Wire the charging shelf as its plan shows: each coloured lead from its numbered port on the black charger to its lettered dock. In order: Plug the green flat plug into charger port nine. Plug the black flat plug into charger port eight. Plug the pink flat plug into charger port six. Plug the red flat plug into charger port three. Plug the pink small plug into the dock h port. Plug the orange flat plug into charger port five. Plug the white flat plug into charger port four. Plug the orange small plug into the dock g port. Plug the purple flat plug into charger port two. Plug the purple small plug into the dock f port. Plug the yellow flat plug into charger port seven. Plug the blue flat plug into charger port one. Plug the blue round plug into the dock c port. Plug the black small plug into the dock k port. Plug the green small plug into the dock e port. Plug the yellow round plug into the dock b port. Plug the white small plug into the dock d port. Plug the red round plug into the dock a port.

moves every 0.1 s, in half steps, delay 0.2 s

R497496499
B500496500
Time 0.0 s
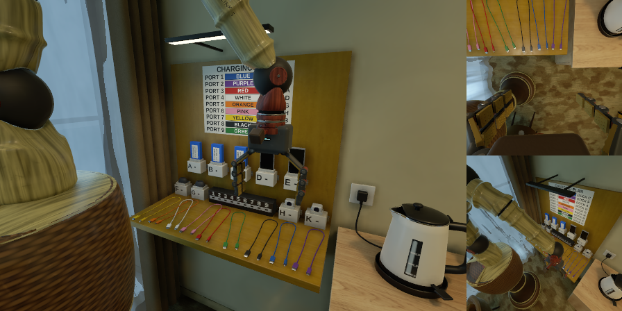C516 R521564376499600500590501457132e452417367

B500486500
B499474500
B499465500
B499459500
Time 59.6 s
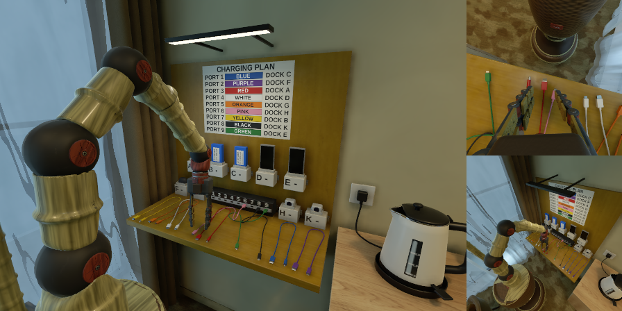C516 R468627451497598481401500517048e439490390

hold
hold
hold
R503512493500502500480
R502526489502504499476
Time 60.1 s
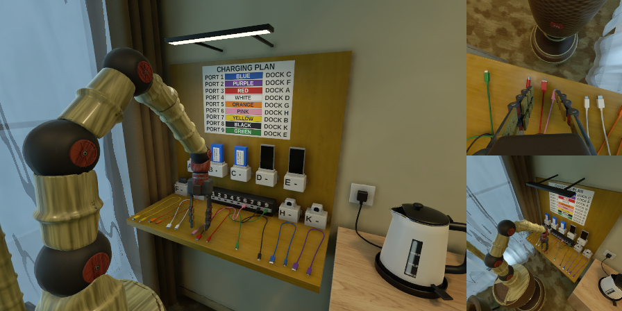C516 R468627451497598482401500516048e439490390

R501522490
R501504494
Re506498513
hold
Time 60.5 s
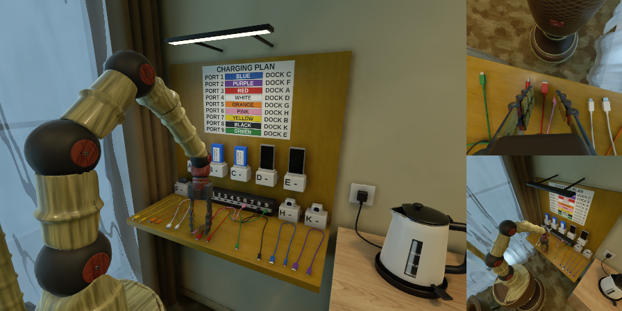C516 R468632450497598482402501518043e440491391

hold
R501498497
R501508497
R501518497
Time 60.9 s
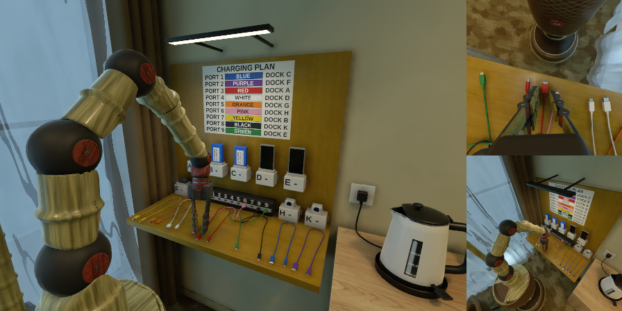C516 R468631450497598482402501518024e440491392

R502520499
R502516499501500502500
R501508497
R499506498500500500476
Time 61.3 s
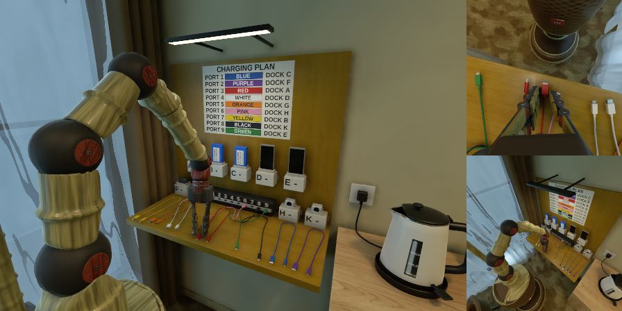C516 R468635450497598482402501518024e441492394

hold
R499506498
hold
hold
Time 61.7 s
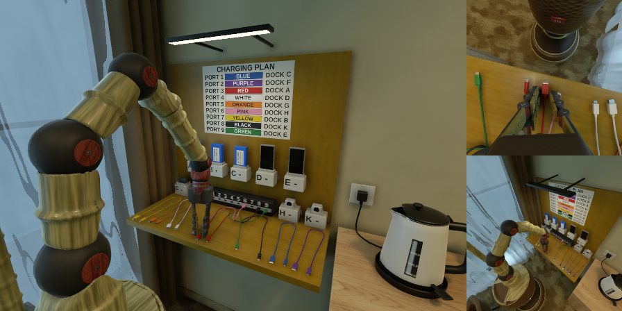C516 R468635449498598482402501518023e441493394

hold
hold
hold
hold
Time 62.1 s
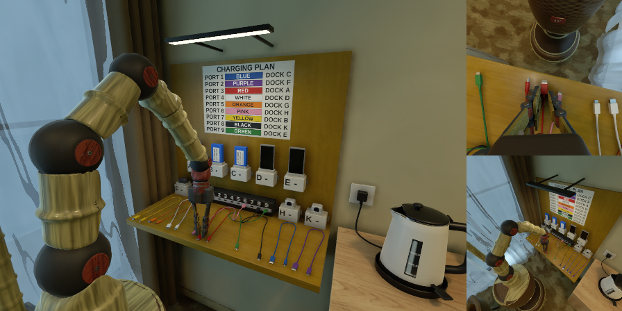C516 R469635450498598482402501519015e441493394

hold
hold
hold
R496476498
R496448498499496503500
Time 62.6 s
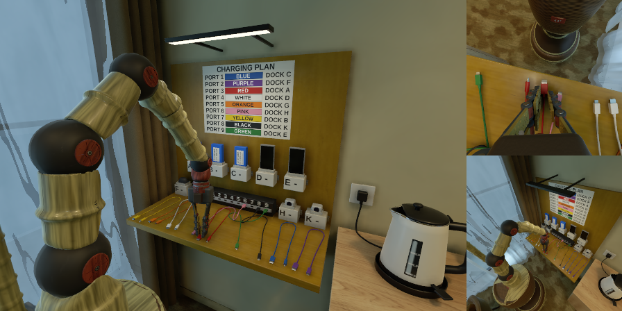C516 R469635450498598482402501518015e441493394

R500430504501482502500
R504436510500466500500
R507456519500452500500
R508480523498444501500
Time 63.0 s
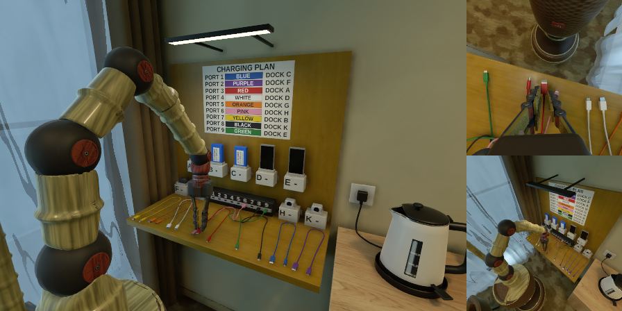C516 R468627450498598482401500513015e439489390

R508492523497440499500
R509490525500438500500
R508488523502438499500
R507488522502440499500
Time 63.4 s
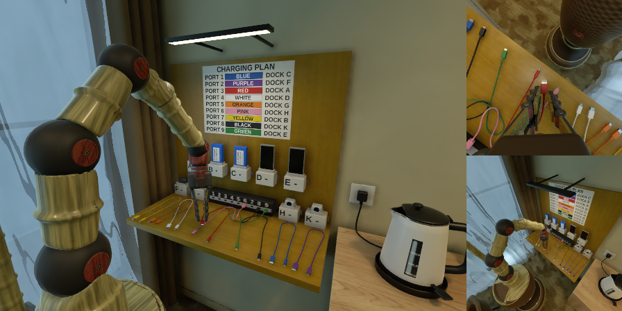C516 R470621455505598482404500473015e437488390

R507488522502440499500
R508490523502438499500
R508490523500438500500
R508490523500440500500
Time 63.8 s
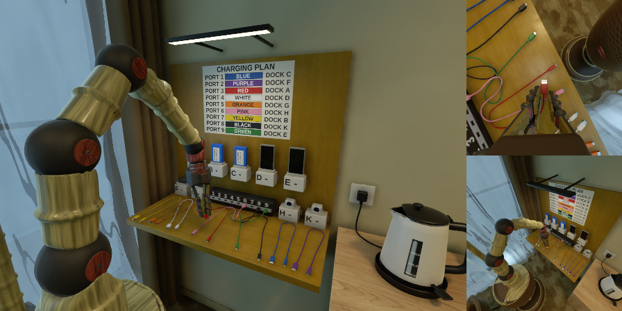C516 R471619461512598487426500433015e436488390

R509490525500440500500
R508490523502438499500
R508488523502438499500
R508488523500440500500
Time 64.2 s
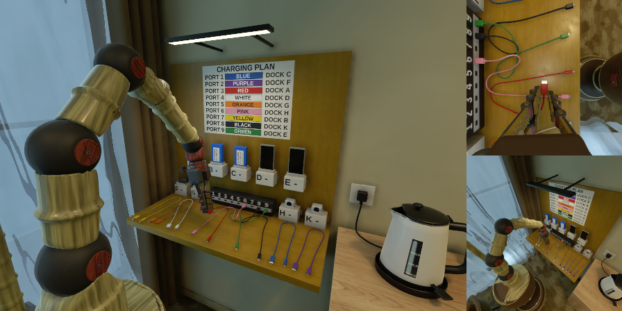C516 R473618467517598493464500407015e435488390

R508488523500440500500
R508490523500438500500
R508488523502438499500
R508488523502438499500
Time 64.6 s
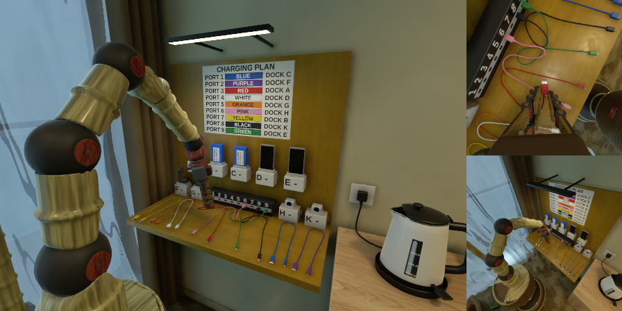C516 R474616473518598503515500401015e435487390

R508490523500438500500
R506490525500440500500
R506490525500440500500
R509490525500440500500
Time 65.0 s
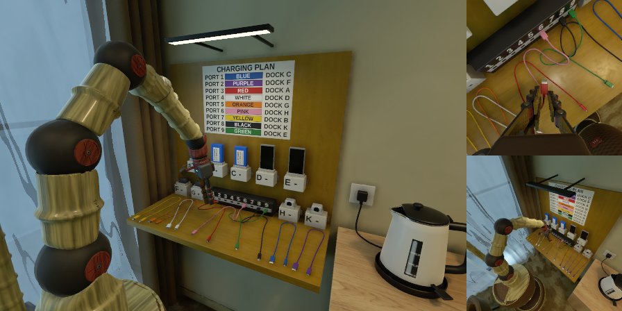C516 R476614478515598510553500416015e436487390

R516494537502442499500
R523500552502450499500
R530512562500470500500
R535524566500488500500
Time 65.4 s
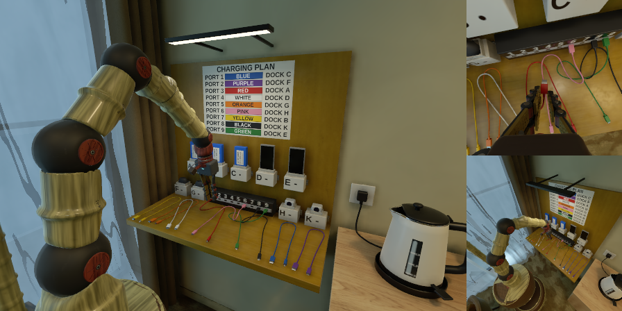C516 R478613485510598515585500447015e439488392

R528540551
R517552530
R507548512
R503534505
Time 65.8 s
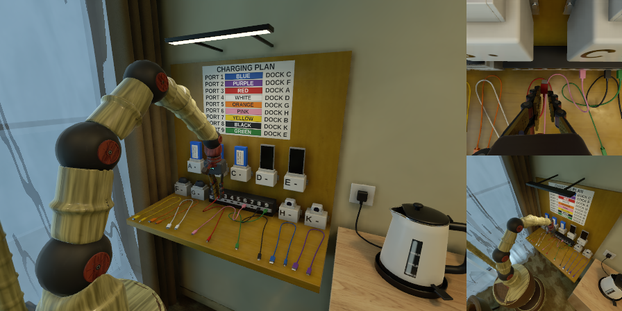C516 R484619499507599515591500459015e445496405

R503518501
hold
hold
hold
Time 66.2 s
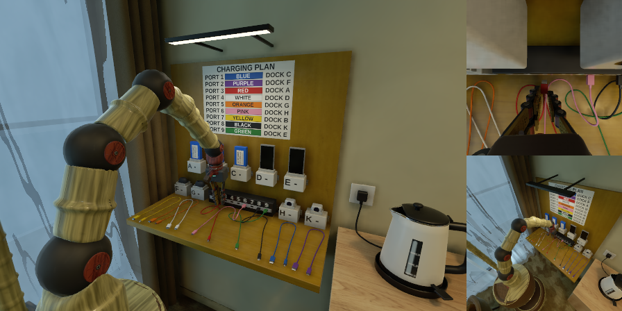C516 R485628501507598516591500459015e447500409

R499498498
hold
hold
hold
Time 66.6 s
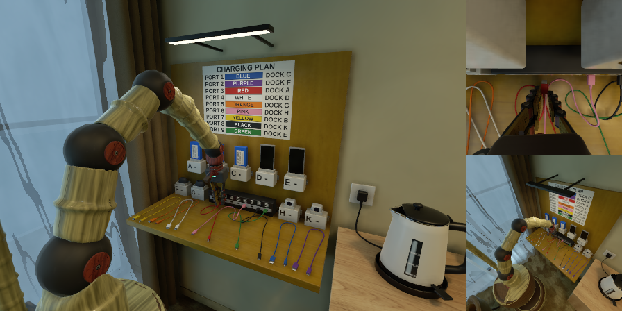C516 R485628501507598516591500459015e447500409

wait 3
R507496500500494500500
R512496504500490500500
R510496505500492500500
R506496506
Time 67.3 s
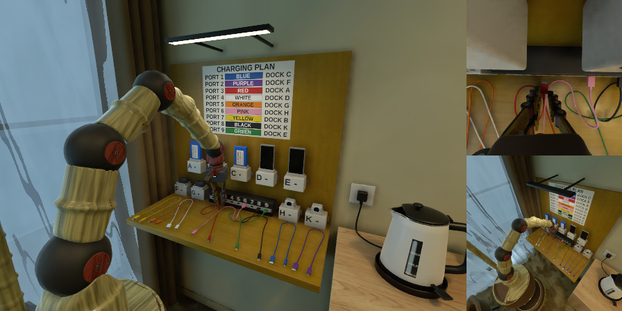C516 R486628501507598516592500462015e447501409

R503494505500502500500
R503496505500504500500
R503496505500508500500
R503496505500512500500
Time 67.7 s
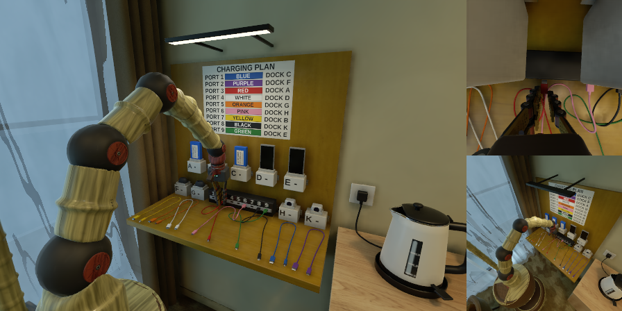C516 R487628503507598516593500463015e448502411

R504494507500512500500
R508494509
R509494511
R509492511503502498500
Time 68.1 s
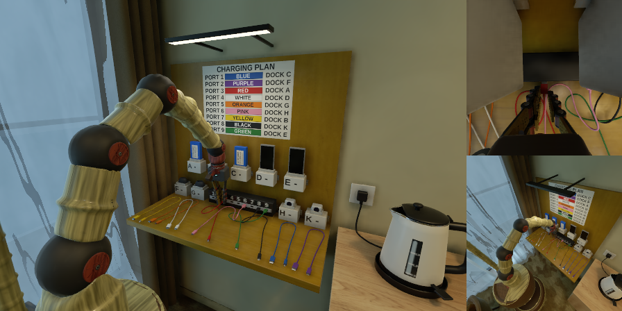C516 R487628504507599514590500456015e448503412

R509492511503502498500
hold
R509494511
R509496511
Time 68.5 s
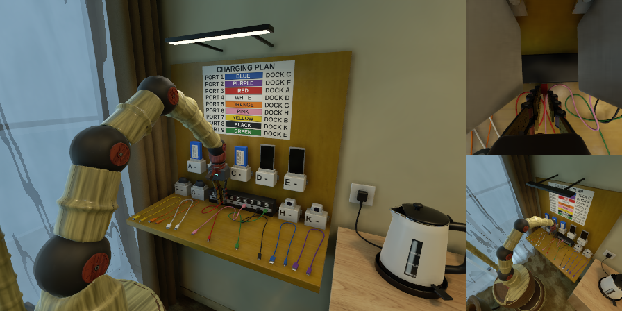C516 R487628505507599513590500456015e449504413

R505496504
R502496496
R501496494503498498500
hold
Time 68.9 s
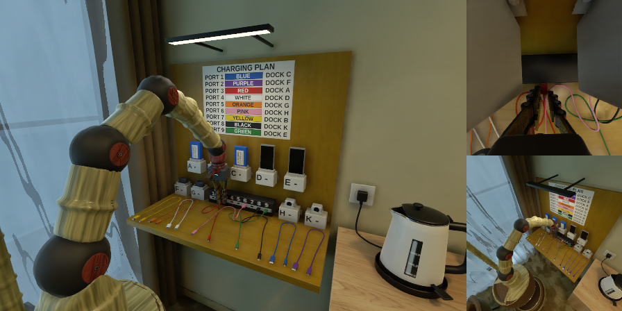C516 R488628505507599514590500456015e449504413

hold
hold
R502494499497502499500
R504494502
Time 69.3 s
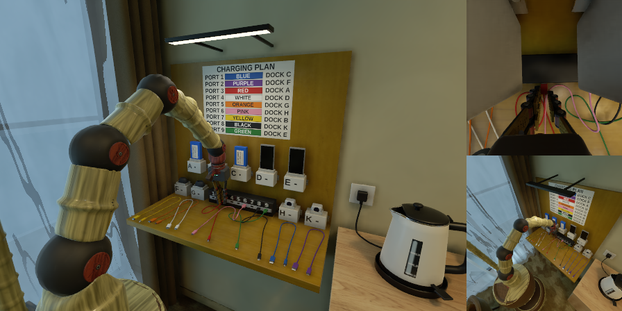C516 R488628505508599515590500456015e448503412

R506494506
R507494507
R509494511
R509492511
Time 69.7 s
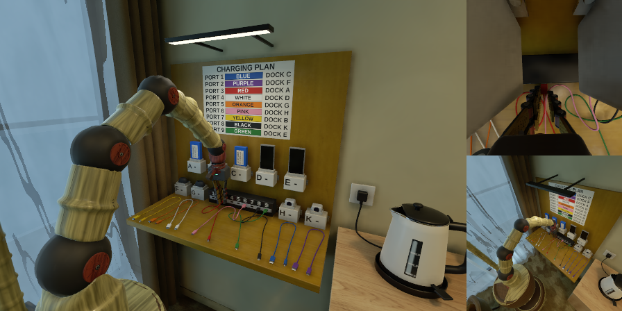C516 R488628505507599513590499456015e449503413

R510492512
R510494512
R509496511
R505498504
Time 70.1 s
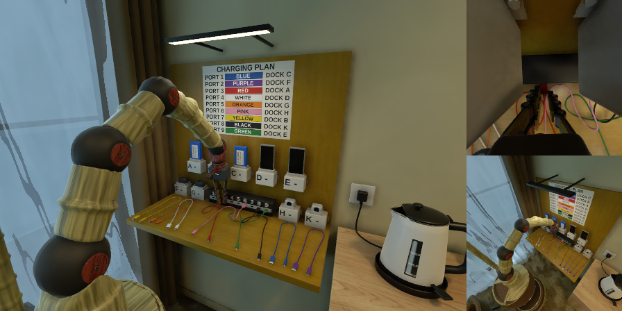C516 R488628505506599512590500456015e449504414

R503498498
R502498496
hold
hold
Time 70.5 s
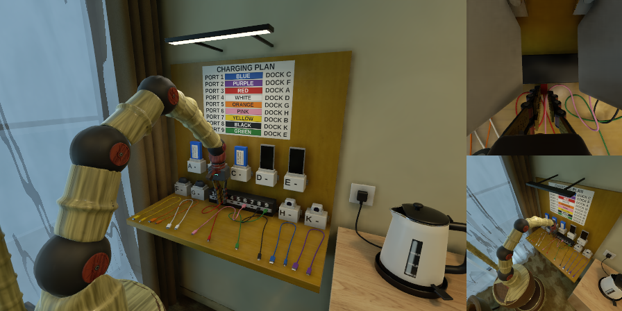C516 R488628505507599514590499456015e449504413

R503496498
R503496498500500500500
R506494501
R506494506
R508492509
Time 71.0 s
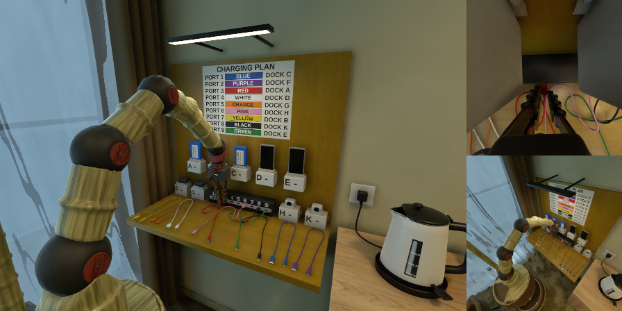C516 R488628505507599514590500456015e449503413

R509490511
R510492512
R510496512
R510498512
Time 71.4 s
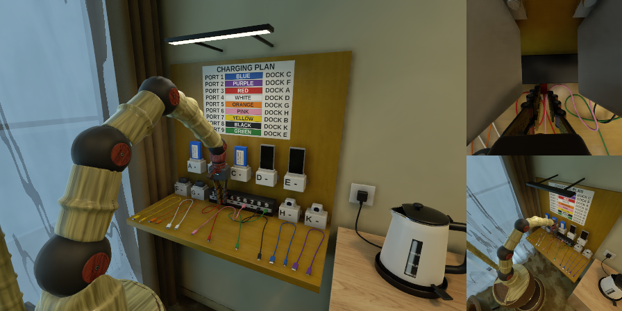C516 R488628505506599512590500456015e449504414

R510500512
R510498512
R508496509
R503494498
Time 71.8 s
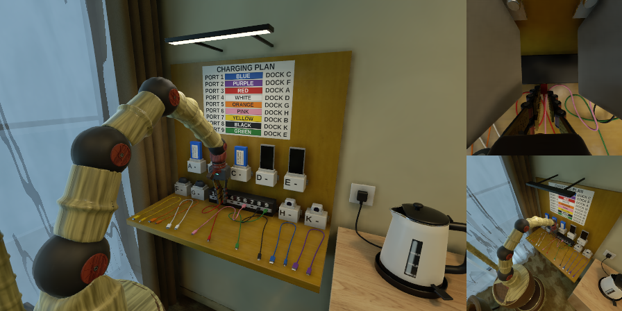C516 R488628506506599512590500456015e450505415

R499494491
R498494489
hold
hold
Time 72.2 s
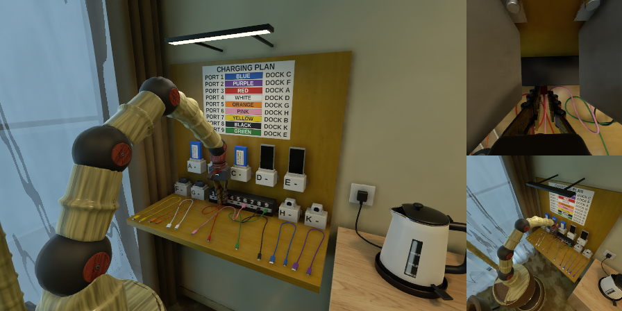C516 R488628506507599514590500456015e449504414

R501492494
R503492498500502500510
R504492500500502500509
hold
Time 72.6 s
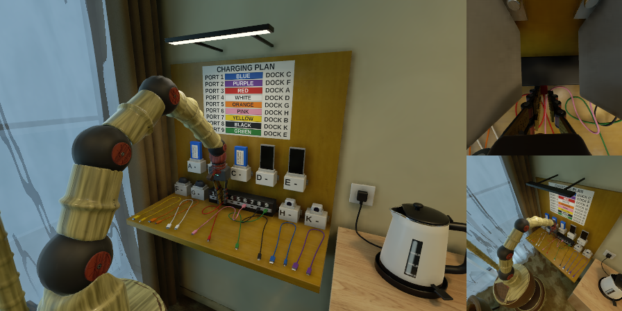C516 R488628506507599514590500456015e449503413

hold
hold
hold
R499500498
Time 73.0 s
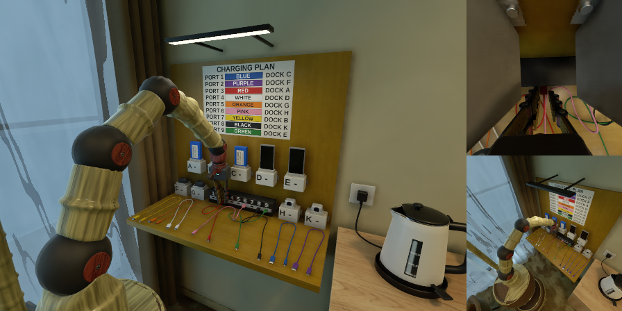C516 R489627506507599514590500456024e449504413

R498498497
R497492492
R496466490
R494442483
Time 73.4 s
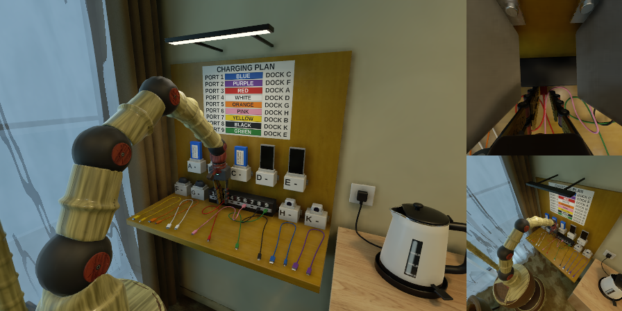C516 R488628506507599514590499456024e449503413

R484436463
R473444442500498500500
R463458424500488500500
R460472419498476501503
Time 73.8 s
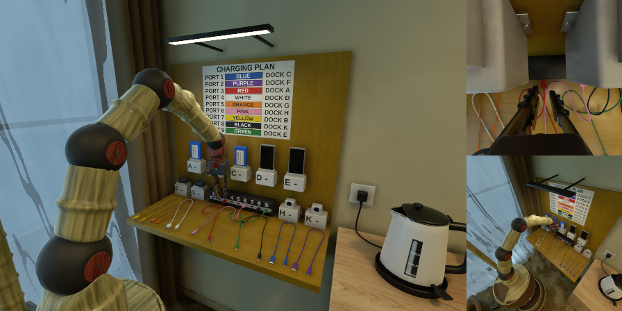C516 R486619502507599514590500456024e446498407

R468488435498460501500
R480498461498446501505
R488504474498440501500
R489504476500440500507
